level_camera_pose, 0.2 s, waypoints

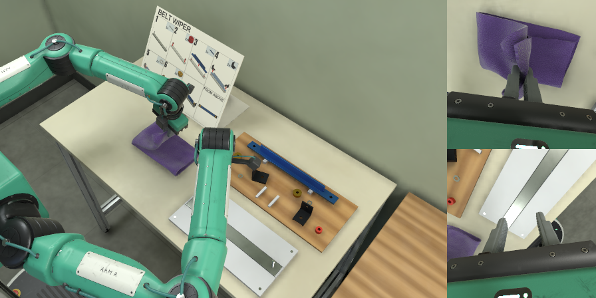R -22 965 613, 1 100 0, 6 0 -100, 46. L -191 1028 884, -19 97 18, 70 26 -66, 8. Base. Camera 1131, -1 79 62, 100 1 0
R494741403501600500506500400046 L452757471481597518570526434008 B500500500

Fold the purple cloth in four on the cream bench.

L455760468481596519570527433006
